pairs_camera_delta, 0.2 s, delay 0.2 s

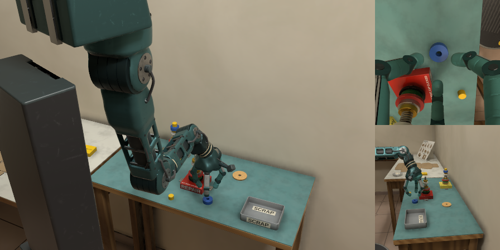R 70 219 1393, 1 87 50, -91 22 -35, 46, tips 0 -31 153, 27 16 153, -27 16 152. Base. Camera 949, -2 -87 -50

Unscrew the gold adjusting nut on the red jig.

position x=-14 y=-80 z=-10 rotation rx=+0.3 ry=+15.7 rz=+9.2 grip=+1 thumb thumb_x=+0 thumb_y=+0 thumb_z=+0 index index_x=+0 index_y=+0 index_z=+0 middle middle_x=+0 middle_y=+0 middle_z=+0 | base forward=+0 left=+0 turn_left=+0.0
